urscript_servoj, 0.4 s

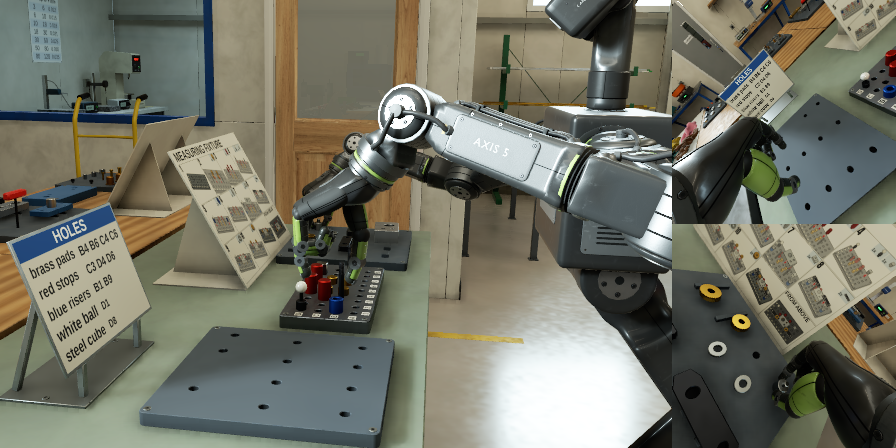R joints 52 50 -23 57 73 -74 -38, 587 -468 17, 1 0 -100, 90 44 1, 6, tips 15 31 124, 16 60 125, 7 43 69, -10 40 61, -21 40 55. L joints 84 89 -67 117 85 -70 20, 423 385 156, 0 0 -100, -99 17 0, 28, tips 15 -17 124, 15 -77 125, 6 -43 75, -10 -40 66, -22 -39 60. Torso joints 409. Base. Camera 296 1172 399, 14 -96 -22, -99 -15 2
servoj([0.9160, 0.8648, -0.4091, 0.9974, 1.2678, -1.2934, -0.6684]) # right
rq_move(240) # right
set_thumb([0.015, 0.031, 0.124]) # right
set_index([0.016, 0.060, 0.125]) # right
set_middle([0.007, 0.043, 0.069]) # right
set_ring([-0.010, 0.040, 0.061]) # right
set_little([-0.021, 0.040, 0.055]) # right
servoj([1.4608, 1.5553, -1.1670, 2.0442, 1.4918, -1.2208, 0.3428]) # left
rq_move(180) # left
set_thumb([0.015, -0.017, 0.124]) # left
set_index([0.015, -0.077, 0.125]) # left
set_middle([0.006, -0.043, 0.075]) # left
set_ring([-0.010, -0.040, 0.066]) # left
set_little([-0.022, -0.039, 0.060]) # left
set_torso([0.409])
set_base([0.000, 0.000, 0.0000])

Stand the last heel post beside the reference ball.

servoj([0.9368, 0.8693, -0.4102, 1.0029, 1.2644, -1.3147, -0.6579]) # right
rq_move(255) # right
set_thumb([0.017, 0.047, 0.119]) # right
set_index([0.018, 0.043, 0.119]) # right
set_middle([0.007, 0.043, 0.065]) # right
set_ring([-0.010, 0.041, 0.057]) # right
set_little([-0.021, 0.040, 0.053]) # right
servoj([1.4609, 1.5562, -1.1669, 2.0448, 1.4921, -1.2206, 0.3428]) # left
set_index([0.016, -0.078, 0.125]) # left
set_little([-0.021, -0.039, 0.060]) # left
set_base([0.000, 0.000, -0.0001])
